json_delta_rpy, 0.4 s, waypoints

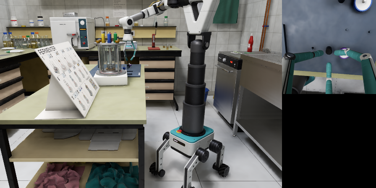R 189 -549 901, 0 0 -100, -91 -42 0, 33, tips 0 -23 199, 20 11 199, -19 11 200. Base. Camera 1223 870 1157, -61 -74 -30, -77 64 0

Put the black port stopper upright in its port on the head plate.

{"arm": {"position": {"x": 2.1, "y": -0.8, "z": -45.0}, "rotation": {"roll": 0.1, "pitch": 0.0, "yaw": 0.5}, "index": {"index_x": 0.1, "index_y": 0.0, "index_z": -0.1}, "middle": {"middle_x": 0.3, "middle_y": -0.1, "middle_z": -0.7}}, "base": {"forward": 0.1, "left": 0.0, "turn_left": 0.0}}
